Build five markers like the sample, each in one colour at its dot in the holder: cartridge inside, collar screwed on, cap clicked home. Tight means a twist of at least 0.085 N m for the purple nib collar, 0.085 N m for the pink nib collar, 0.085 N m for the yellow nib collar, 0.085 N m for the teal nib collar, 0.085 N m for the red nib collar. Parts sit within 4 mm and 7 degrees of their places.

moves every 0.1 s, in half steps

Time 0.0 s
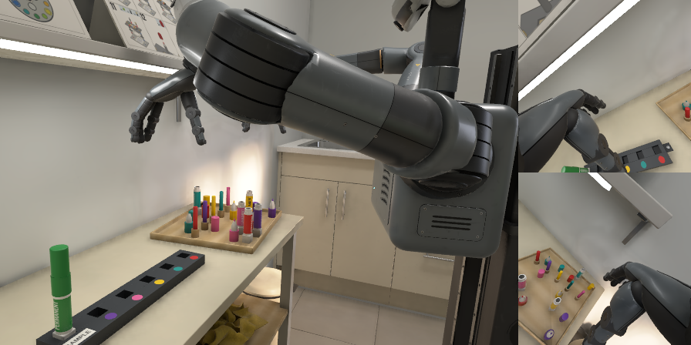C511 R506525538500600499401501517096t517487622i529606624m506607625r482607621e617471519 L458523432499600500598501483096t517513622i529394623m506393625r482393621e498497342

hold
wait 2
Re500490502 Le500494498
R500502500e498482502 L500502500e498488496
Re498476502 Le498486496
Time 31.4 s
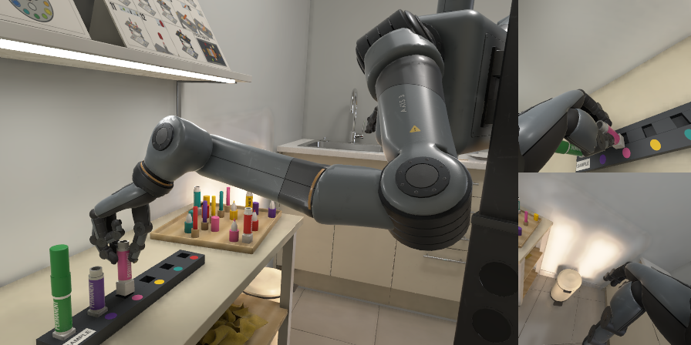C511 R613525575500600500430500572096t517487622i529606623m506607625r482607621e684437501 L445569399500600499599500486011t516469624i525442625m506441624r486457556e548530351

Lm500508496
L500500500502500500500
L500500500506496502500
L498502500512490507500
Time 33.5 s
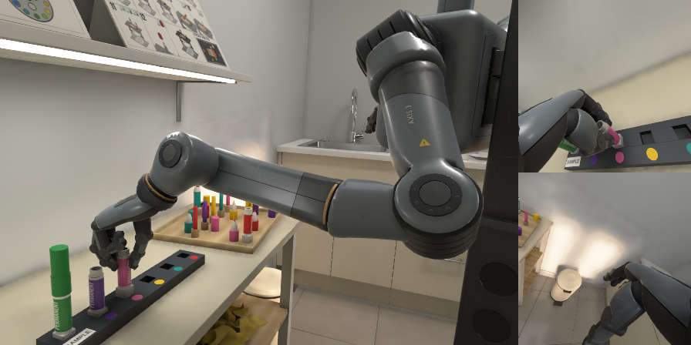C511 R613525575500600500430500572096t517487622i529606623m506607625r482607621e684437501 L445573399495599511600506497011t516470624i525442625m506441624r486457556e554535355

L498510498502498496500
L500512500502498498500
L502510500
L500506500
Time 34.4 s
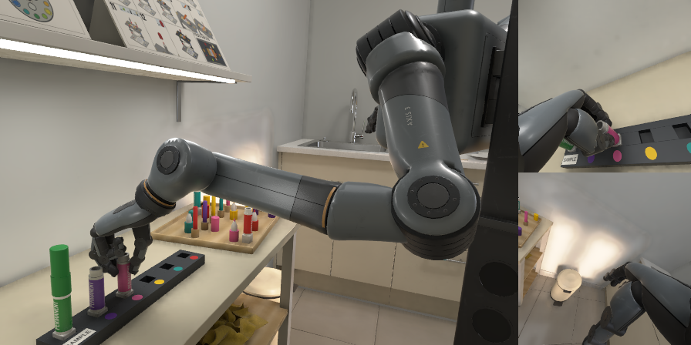C511 R613525575500600500430500572096t517487622i529606623m506607625r482607621e684437501 L445575399496599512600505498012t516470624i525441625m506441624r486457556e553535356

Lt500501500i500499500m500499500
L500502500t500501500i500498500m500498500
L500500500t500501499i500498500m500497500
L500496500t500502499i500497500m500497500
L500482500t501507499i501489499m500490500r500501504
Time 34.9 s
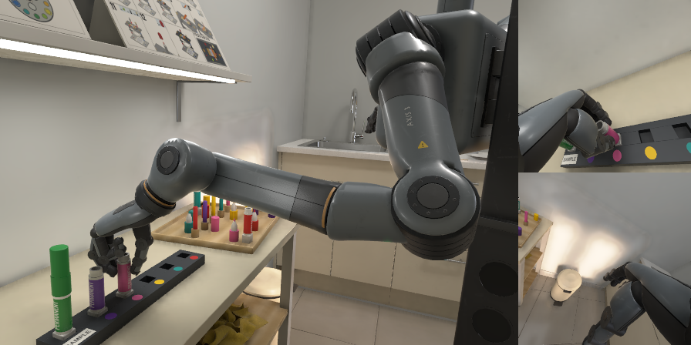C511 R613525575500600500430500572096t517487622i529606623m506607625r482607621e684437501 L445575399496599512600504498018t516473624i525438625m506438624r486457556e553535355

L500464500t501507500i501489499m500490500r500501505e493486488
L500446502t501503500i501493499m500493500r500500506
L502436506i500498500r500501505
L509440521498502500500r500501505
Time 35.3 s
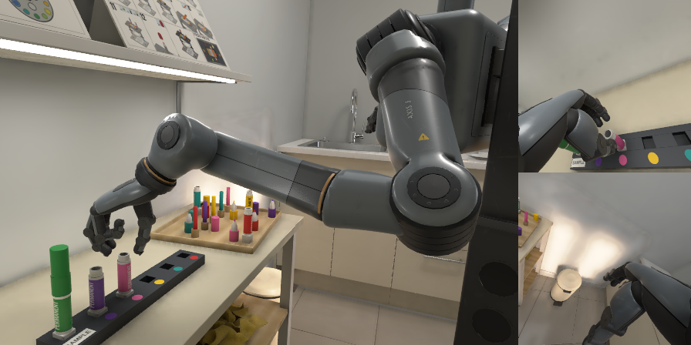C511 R613525575500600500430500572096t517487622i529606623m506607625r482607621e684437501 L445564400496599512600505498033t517478623i526429624m506429624r487458563e551533353

L516452539
L524466562500504500500r500501502
L533480580498508498500
L538490593498510498500
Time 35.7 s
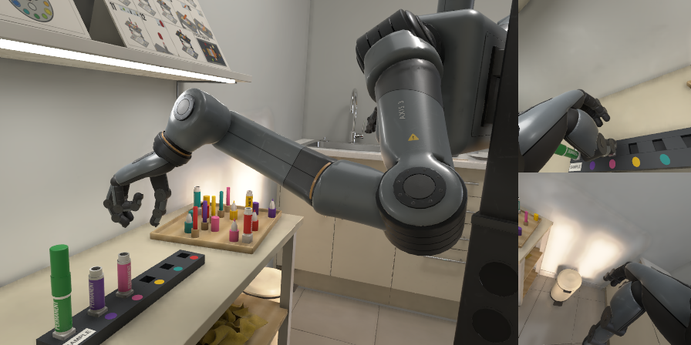C511 R613525575500600500430500572096t517487622i529606623m506607625r482607621e684437501 L450557412496599511600504495032t517478623i526429625m506429624r487460566e548534354

L538500595498510500500e471510514
L540504597498512500500
L540506597498514498500
L540504597498514498500
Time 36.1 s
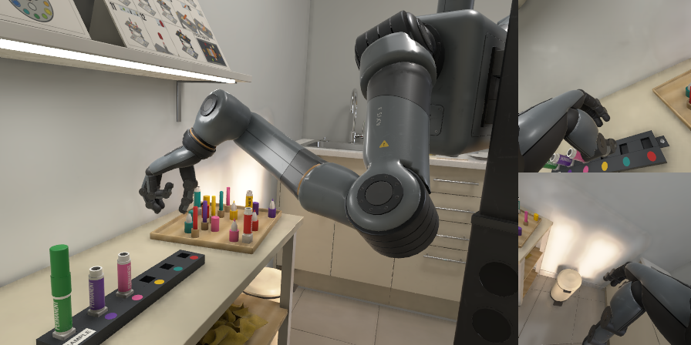C511 R613525575500600500430500572096t517487622i529606623m506607625r482607621e684437501 L459557433498600509599504486032t517478623i526429625m506429624r487460566e541536359

L540504597498514500500
L540506597498516500500
L538506595496516498500
L538506595496514498500
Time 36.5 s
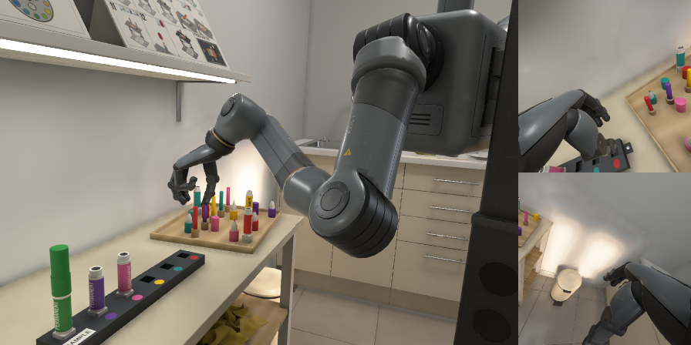C511 R613525575500600500430500572096t517487622i529606623m506607625r482607621e684437501 L468558454499600506597503475032t517478623i526429625m506429624r487460566e531541368

L538506597498514500500
L540506597498516500500e458514561
L540504595498516500500e460512566
L540504597498514500500e467512574
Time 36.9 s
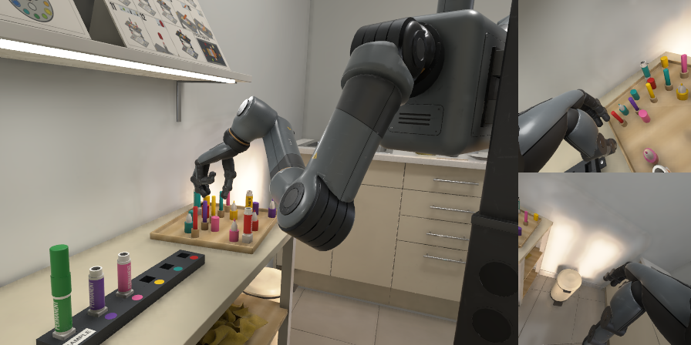C511 R613525575500600500430500572096t517487622i529606623m506607625r482607621e684437501 L477560475499600504593502464032t517478623i526429625m506429624r487460566e522544382

L540504597498514500500
L540504597498514498500
L540506597498514498500
L540506597500512500500
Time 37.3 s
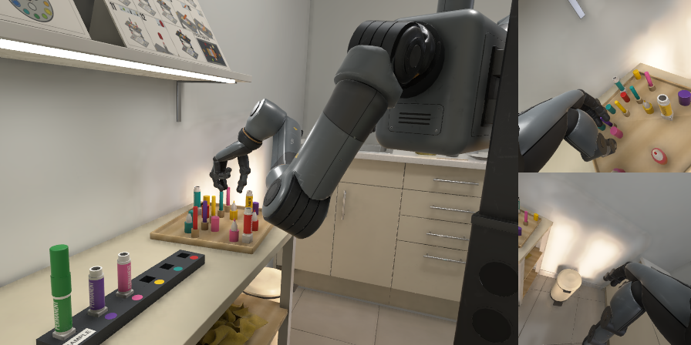C511 R613525575500600500430500572096t517487622i529606623m506607625r482607621e684436501 L486561497500600501589501455032t517478623i526429625m506429624r487460566e517546401

L540504593500510500500
L540504591498510500500
L535504584498508500500e493490572
L528504568500506500500
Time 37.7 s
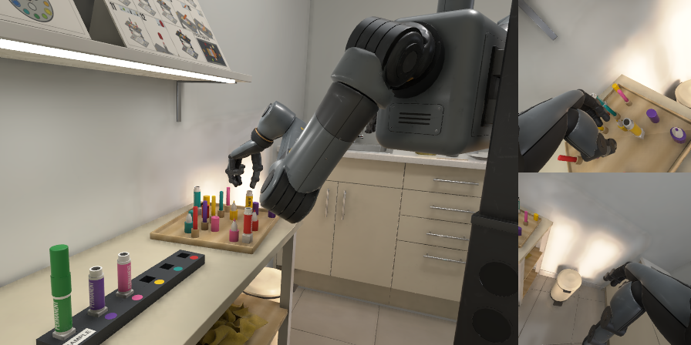C511 R613525575500600500430500572096t517487622i529606623m506607625r482607621e684436501 L494562517500600500586500449032t517478623i526429625m506429624r487460566e516545419

L521502547502504500500
L511500523
hold
hold
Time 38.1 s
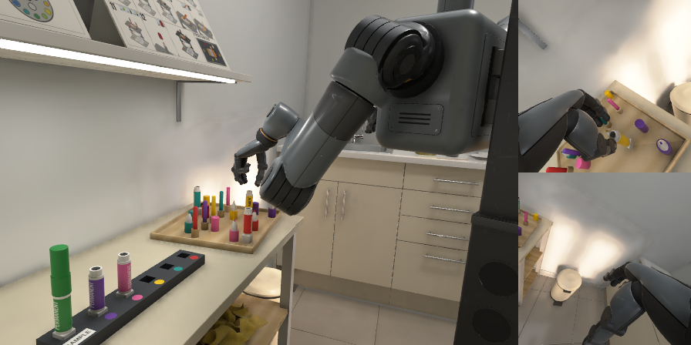C511 R613525575500600500430500572096t517487622i529606623m506607625r482607621e684436501 L497562523500600500585500447032t517478623i526429625m506429624r487460566e516544424

hold
hold
hold
L500514500
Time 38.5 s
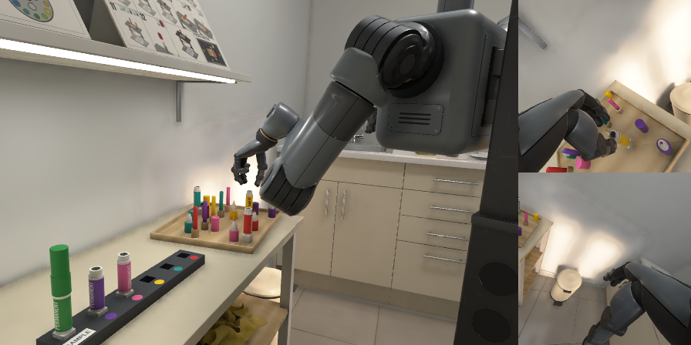C511 R613525575500600500430500572096t517487622i529606623m506607625r482607621e684437501 L497562523500600500585501447032t517478623i526429625m506429624r487460566e516544424

L498530500500502500500
L498544498
L500550498
L500546500
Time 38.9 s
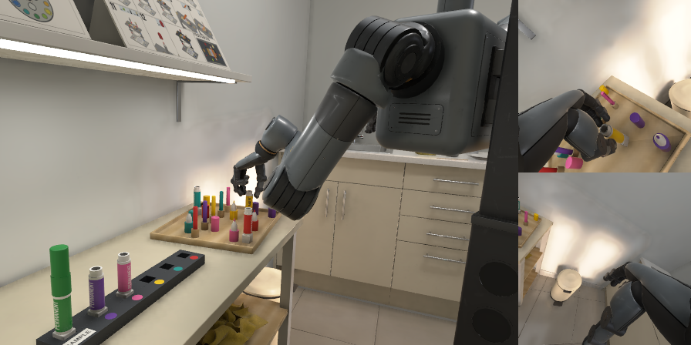C511 R613525575500600500430500572096t517487622i529606623m506607625r482607621e684437501 L497572523500600500585500447032t517478623i526429625m506429624r487460566e518546422

L500532500500500502500
L500518500
hold
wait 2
Lt500496500i500505500m500505500
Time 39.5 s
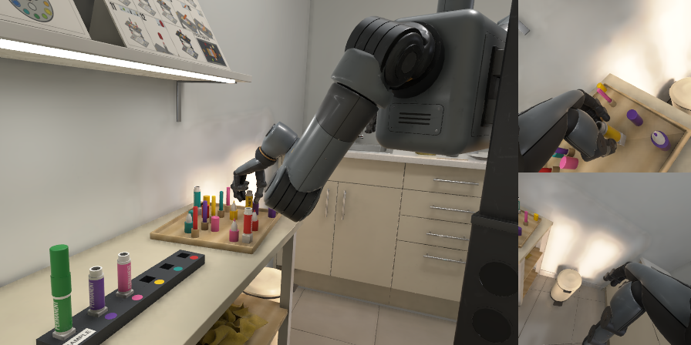C511 R613525575500600500430500572096t517487622i529606623m506607625r482607621e684437501 L497575523499600500584501446032t517478623i526429625m506429624r487460566e518546421

L502500498500498498500
Lt500496500i500505500m500505500
Lt500497500i500505500m500505500
Lt500497500i500505500m500505500
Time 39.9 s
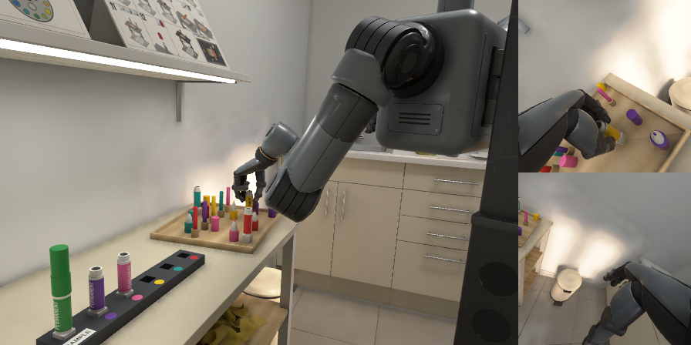C511 R613525575500600500430500572096t517487622i529606623m506607625r482607621e684437501 L497576523500600500585500447022t517473623i525435625m506435624r487460566e519546421

Lt500497500i500505500m500505500
Lt500496500i500505500m500505500
L500496500t500501500i500505500m500505500
L498480496t500495499i500503499m500502499
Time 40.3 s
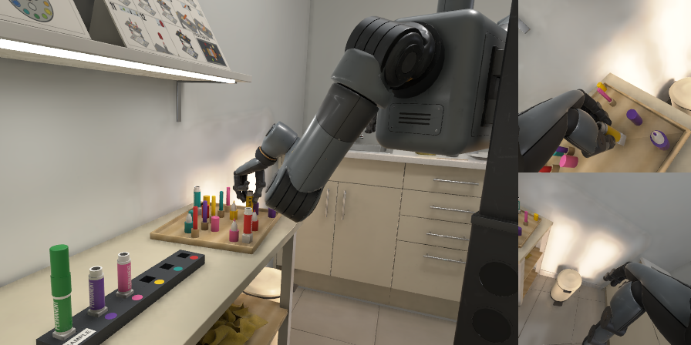C511 R613525575500600500430500572096t517487622i529606623m506607625r482607621e684437501 L497575523500600500585500447016t517472624i525440625m506440625r487460566e519546421

L495462488502502500500t502482495i499507497m500506496r500499498
L488456469500504500500t503471489i499511495m500510494r500500497e481496477
L479460449500506500500t503471489i499512495m500512494r500500497
L469470428500508500500i499514495m500514494r500500497
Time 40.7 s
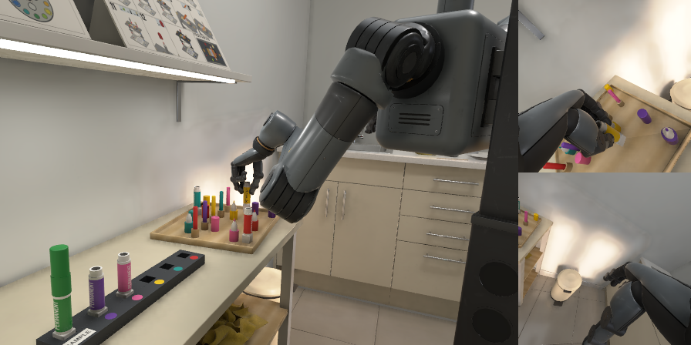C511 R613525575500600500430500572096t517487622i529606623m506607625r482607621e684437501 L494567517499600501583501445012t516468623i525440624m506440624r487460564e516546416

L463480413500510500500r500500497
L462490407500514500500r500500497
L460496405498516500500t505473489r500500497
L460498405498516500500e499474396
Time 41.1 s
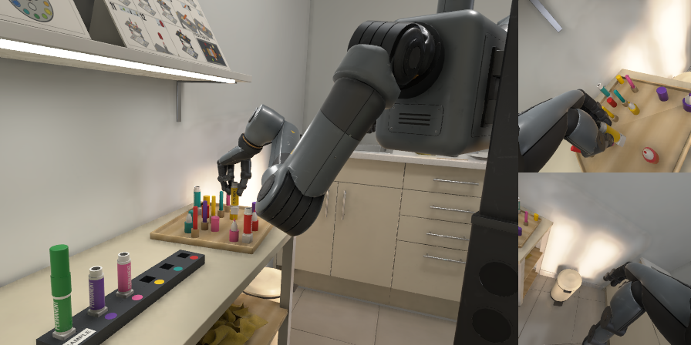C511 R613525575500600500430500572096t517487622i529606623m506607625r482607621e684437501 L486564497499600501578501437011t516468623i525441624m506440624r487460560e514544395

L462498405500518500500r500499498e503466392
L462500405500518500500
L460500405500518500500
L460498405500518500500i499515494m500515493r500499498
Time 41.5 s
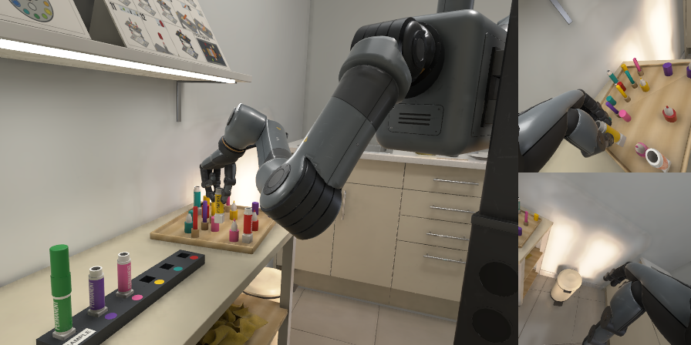C511 R613525575500600500430500572096t517487622i529606623m506607625r482607621e684437501 L478564479499600501569501428011t516468623i525440625m506440625r487459558e517536372

L462498403498518500500
L462500405498520500500
L460500405500520500500
L460498405500518500500
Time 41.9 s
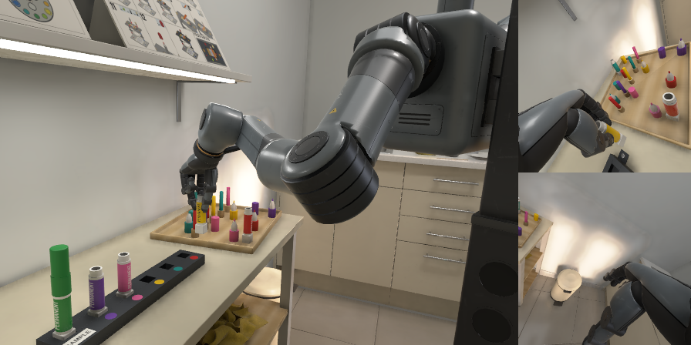C511 R613525575500600500430500572096t517487622i529606623m506607625r482607621e685437501 L469564455499600501556501417011t516468623i525441625m506440624r486458556e522523354

L460498403500516500500
L460500405498516500500
L462500407498516500500
L462502405500514498500
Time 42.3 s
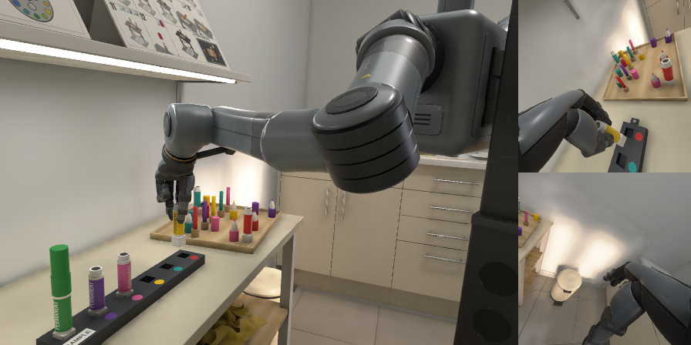C511 R613525575500600500430500572096t517487622i529606623m506607625r482607621e685437501 L461563437499600500546501411011t516468623i525441625m506440624r486458556e528512344

L462506407500512498500
L465514418498510500500
L472520432498508500500
L481524455498506500500
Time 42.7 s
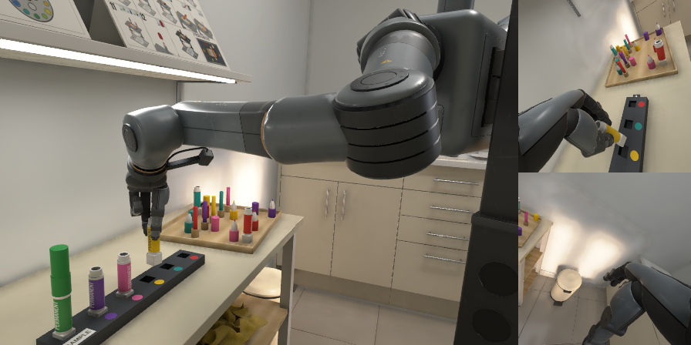C511 R613525575500600500430500572096t517487622i529606623m506607625r482607621e684437501 L452566416499600500538501407011t516468623i525441625m506440624r486458556e532509341

L489524477
L497516492
hold
hold
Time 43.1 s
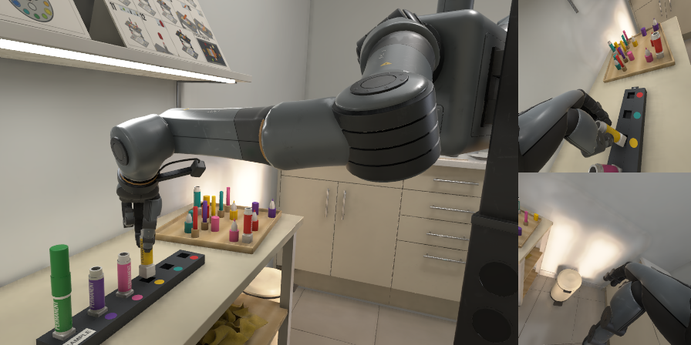C511 R613525575500600500430500572096t517487622i529606623m506607625r482607621e684437501 L451569413499600500537500407011t516468623i525441625m506440624r486458556e532510342

hold
L500502500504494500500
L500504500506488502500t506473489r500499500
L502506498508486503500
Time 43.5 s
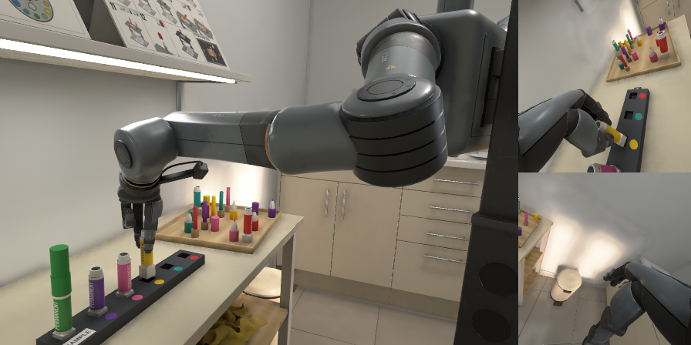C511 R613525575500600500430500572096t517487622i529606623m506607625r482607621e684437501 L451570413498600503542503409011t517468623i525441625m506440624r486457556e533511341

L504506498508486503500
L502504500506490502500
hold
L500504500
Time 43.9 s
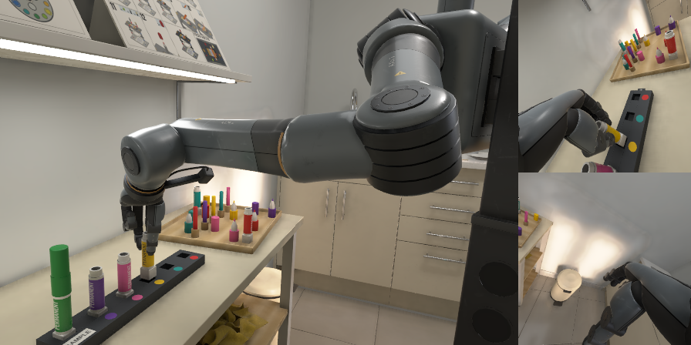C511 R613525575500600500430500572096t517487622i529606623m506607625r482607621e684437501 L451571413497600506547507412011t518469623i525440625m506441624r486457556e537513341

L500506500
L500508500
L500508500
Lt503473489
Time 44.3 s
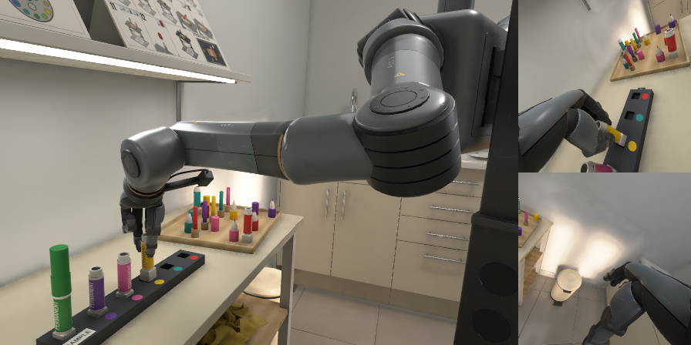C511 R613525575500600500430500572096t517487622i529606623m506607625r482607621e684437501 L451572413497600506547507412011t518468623i525441625m506441624r486457556e537513342

hold
hold
L500502500
L502496500
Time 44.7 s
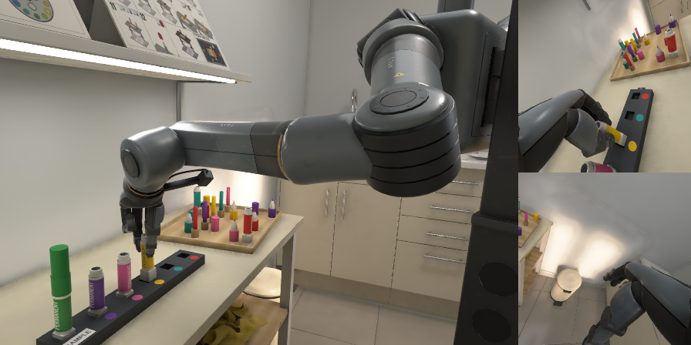C511 R613525575500600500430500572096t517487622i529606623m506607625r482607621e684437501 L451572413497600506547507412011t517469623i525441624m506441624r486457556e537513342

L502492500
L500490500
hold
hold
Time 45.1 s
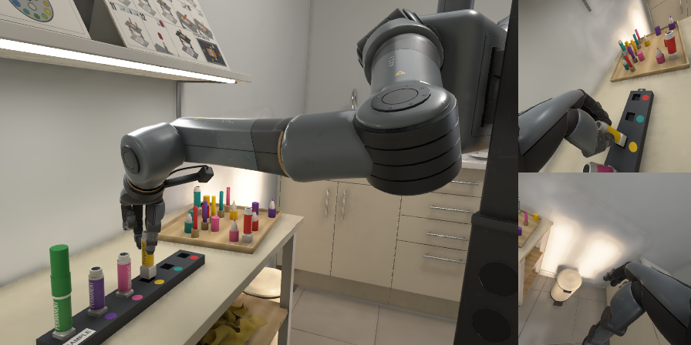C511 R613525575500600500430500572096t517487622i529606623m506607625r482607621e684437501 L451570413497600506547507412011t517469623i525441624m506441624r486457556e537512341

hold
L498502500496500498500
L498504500496502498500
L498506500
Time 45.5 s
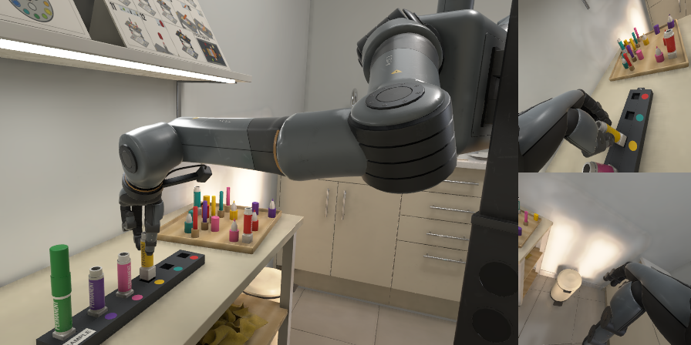C511 R613525575500600500430500572096t517487622i529606623m506607625r482607621e684437501 L451571413498600504546505411011t517469623i525441624m506441624r486457556e536512341

L500506500
L500506500
L500508500
hold
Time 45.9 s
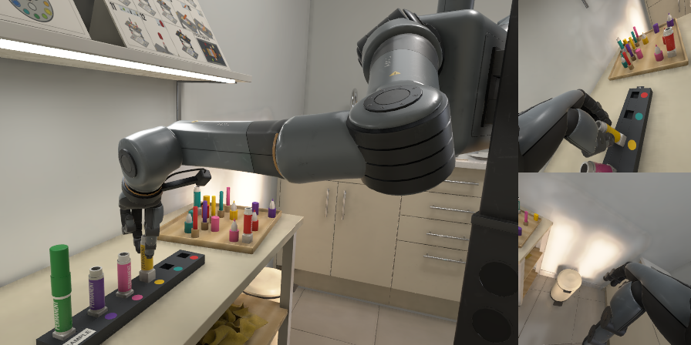C511 R613525575500600500430500572096t517487622i529606623m506607625r482607621e684437501 L451572413498600504546505411011t517469623i525441624m506441624r486457556e535513342

hold
hold
L500504500498500498500t503474490
L500508500
